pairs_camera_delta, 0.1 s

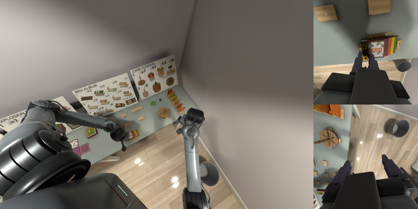R 183 148 706, 0 44 90, 79 55 -27, 94. L -243 273 849, 0 44 90, 98 -16 8, 22. Base. Camera 925, 0 -44 -90

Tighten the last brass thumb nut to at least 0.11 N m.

R: position x=+0 y=+0 z=+0 | L: position x=+0 y=+0 z=+0 rotation rx=+0.0 ry=+0.1 rz=+0.2 grip=-15 | base forward=+0 left=+0 turn_left=+0.0
